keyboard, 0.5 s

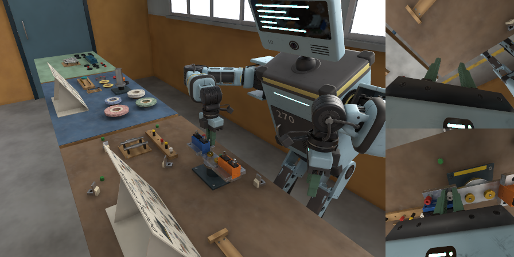R 58 586 988, 0 100 -1, 52 -1 -86, 14. L 297 473 555, -1 100 -1, 33 1 94, 44. Base. Camera 701, -2 47 88, 100 3 0

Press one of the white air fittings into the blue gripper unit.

R> z16
